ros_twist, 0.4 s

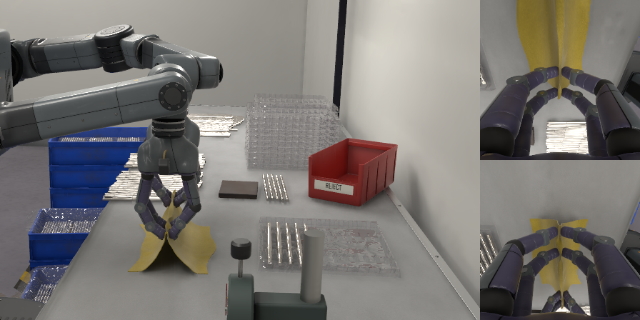R 589 -459 81, 0 0 -100, -100 -3 0, 2, tips 22 -11 175, 22 10 174, -22 10 174, -22 -10 174. L 580 -267 81, 0 0 -100, -100 -4 0, 0, tips 22 10 175, 22 -9 175, -22 -10 175, -22 11 175. Camera 710 -1650 521, 1 97 -25, 100 0 3

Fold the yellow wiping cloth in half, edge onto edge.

right_twist: {linear: {x: 0.024, y: 0.000, z: 0.131}, angular: {x: -0.01, y: 0.03, z: 0.27}}
right_gripper: {position: 0.000}
right_thumb: {thumb_x: 0.000, thumb_y: 0.000, thumb_z: 0.000}
right_index: {index_x: 0.000, index_y: 0.000, index_z: 0.000}
right_middle: {middle_x: 0.000, middle_y: 0.000, middle_z: 0.000}
right_ring: {ring_x: 0.000, ring_y: 0.000, ring_z: 0.000}
left_twist: {linear: {x: -0.025, y: -0.006, z: 0.131}, angular: {x: -0.01, y: 0.04, z: 0.26}}
left_gripper: {position: 0.000}
left_thumb: {thumb_x: 0.000, thumb_y: 0.000, thumb_z: 0.000}
left_index: {index_x: 0.000, index_y: 0.000, index_z: 0.000}
left_middle: {middle_x: 0.000, middle_y: 0.000, middle_z: 0.000}
left_ring: {ring_x: 0.000, ring_y: 0.000, ring_z: 0.000}
